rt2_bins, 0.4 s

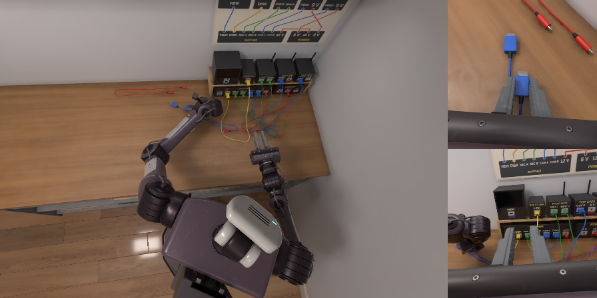R 489 0 260, 83 56 -9, 56 -83 0, 20. L 590 373 21, 9 70 -71, 99 -12 0, 19. Base. Camera 42 93 1149, 34 2 -94, 39 -91 12

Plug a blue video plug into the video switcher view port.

0 128 128 128 128 128 128 208 128 124 152 129 127 113 255 128 128 128
